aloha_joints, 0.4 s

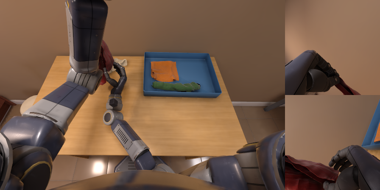R joints 87 -33 -115 60 27 49 43, 511 152 1069, 76 57 31, 60 -80 0, 36, tips 15 22 124, 21 72 125, 4 73 125, -12 73 121, -28 75 109. L joints -6 72 -25 106 -42 -115 20, 525 188 1382, 55 38 -75, -61 -43 -67, 0, tips 18 -43 125, 22 -52 126, 5 -43 124, -13 -47 122, -28 -49 110. Torso joints 678. Base. Head 0 60. Camera 100 1 1522, 50 0 -87, 0 -100 0
[-0.106, 1.249, -0.434, 1.850, -0.731, -2.010, 0.357, 0.00, 0.018, -0.043, 0.125, 0.022, -0.052, 0.126, 0.005, -0.043, 0.124, -0.013, -0.047, 0.122, -0.028, -0.049, 0.110, 1.516, -0.579, -2.007, 1.042, 0.477, 0.863, 0.748, 0.37, 0.015, 0.022, 0.124, 0.021, 0.072, 0.125, 0.004, 0.073, 0.125, -0.012, 0.073, 0.121, -0.028, 0.075, 0.109, 0.678, 0.000, 0.000, 0.000, 0.000, 1.045]

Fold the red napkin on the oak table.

[-0.106, 1.249, -0.434, 1.849, -0.732, -2.010, 0.358, 0.00, 0.019, -0.072, 0.110, 0.020, -0.033, 0.118, 0.005, -0.039, 0.121, -0.013, -0.048, 0.122, -0.028, -0.050, 0.110, 1.507, -0.580, -2.006, 1.030, 0.473, 0.890, 0.749, 0.25, 0.016, 0.033, 0.122, 0.021, 0.066, 0.125, 0.004, 0.069, 0.124, -0.012, 0.066, 0.121, -0.028, 0.068, 0.109, 0.678, 0.000, 0.000, 0.000, -0.001, 1.045]
